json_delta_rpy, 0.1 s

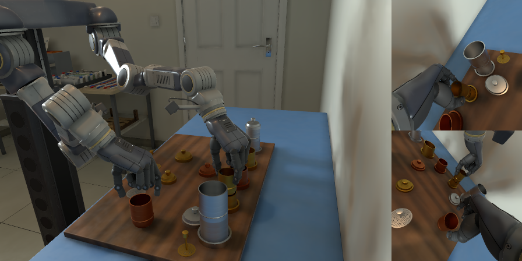R 483 -285 100, 0 0 -100, 94 34 0, 42, tips 15 8 124, 14 86 126, 7 43 74, -10 40 66, -21 39 60. L 658 -174 106, 0 0 -100, -86 51 0, 24, tips 15 -18 124, 15 -72 126, 7 -44 68, -10 -41 61, -21 -41 55. Base. Camera 815 -764 458, -34 87 -36, 94 35 -5

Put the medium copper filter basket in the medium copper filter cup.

{"right": {"grip": 0.45}, "left": {"position": {"x": -0.4, "y": -0.3, "z": -2.7}, "grip": 0.10}}
